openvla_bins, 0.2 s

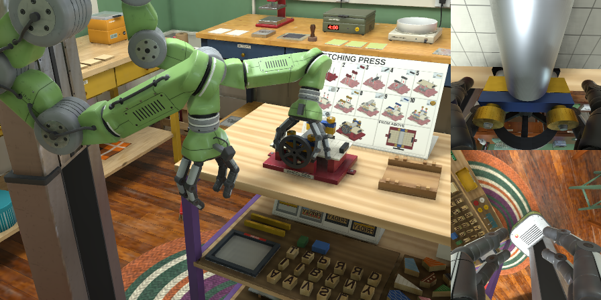R -34 90 1012, 4 90 43, -81 28 -52, 48, tips 18 -32 146, 18 32 147, -18 32 146, -18 -32 147. L 209 4 1424, -18 98 8, 85 20 -48, 126, tips 19 84 141, 18 -80 142, -18 -53 146, -18 54 146. Base. Camera 715, -4 -90 -43

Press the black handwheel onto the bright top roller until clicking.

128 128 128 128 128 128 97 128 128 128 128 128 128 128 128 128 128 128 128 130 127 131 128 128 128 255 128 128 128 128 128 128 128 128 128 128 128 128 128 128 128
